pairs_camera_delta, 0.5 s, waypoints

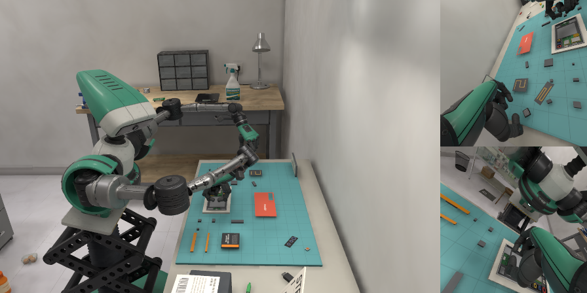R -16 206 1294, -4 91 42, -99 -9 10, 1, tips 17 34 106, 19 58 108, 7 44 71, -10 42 61, -21 40 57. L 125 35 1611, 4 91 40, -57 -31 76, 16, tips 17 -25 107, 17 -69 107, 6 -44 74, -10 -40 66, -21 -39 60. Base. Camera 752, -4 -91 -40

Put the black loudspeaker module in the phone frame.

R: position x=+14 y=-19 z=-46 rotation rx=+1.0 ry=+31.4 rz=+13.0 grip=+10 thumb thumb_x=+0 thumb_y=-6 thumb_z=+1 index index_x=-1 index_y=+8 index_z=+0 middle middle_x=-1 middle_y=+0 middle_z=+3 ring ring_x=+0 ring_y=+0 ring_z=+3 little little_x=+0 little_y=+0 little_z=+2 | L: position x=+0 y=+9 z=+4 grip=+1 thumb thumb_x=+0 thumb_y=+0 thumb_z=+0 index index_x=+0 index_y=+0 index_z=+1 middle middle_x=+0 middle_y=+0 middle_z=+0 ring ring_x=+0 ring_y=+0 ring_z=+0 little little_x=+0 little_y=+0 little_z=+0 | base forward=+0 left=+1 turn_left=+0.0
